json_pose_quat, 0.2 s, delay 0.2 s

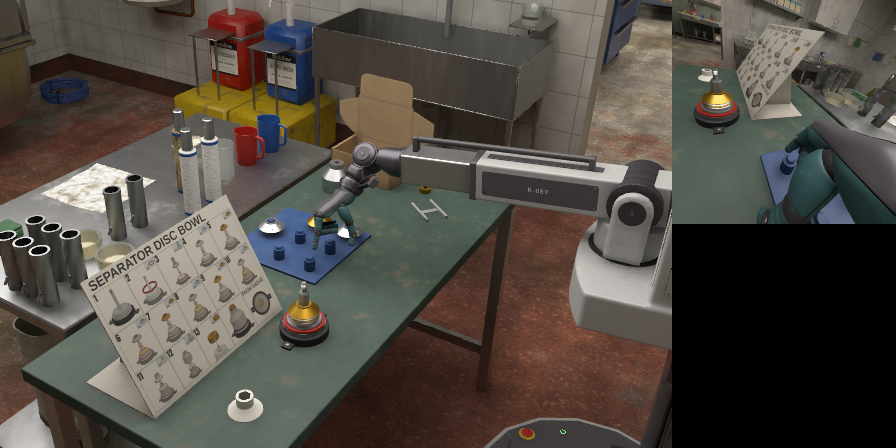R 716 98 83, -23 31 -92, 79 61 1, 49, tips 15 1 122, 15 94 121, 6 36 87, -9 31 78, -18 32 70. Base. Camera 96 1568 1077, 33 -80 -51, -92 -39 1
{"arm": {"position": [0.716, 0.098, 0.083], "rotation": [0.172, -0.432, -0.881, -0.091], "gripper": 0.049, "thumb": [0.015, 0.001, 0.122], "index": [0.015, 0.094, 0.121], "middle": [0.006, 0.036, 0.087], "ring": [-0.009, 0.031, 0.078], "little": [-0.018, 0.032, 0.070]}, "base": [0.000, 0.000, 0.000]}

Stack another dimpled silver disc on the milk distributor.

{"arm": {"position": [0.731, -0.006, 0.076], "rotation": [0.173, -0.423, -0.885, -0.085], "thumb": [0.015, 0.000, 0.122], "index": [0.015, 0.093, 0.122], "middle": [0.007, 0.036, 0.086], "ring": [-0.009, 0.031, 0.077], "little": [-0.018, 0.033, 0.070]}}
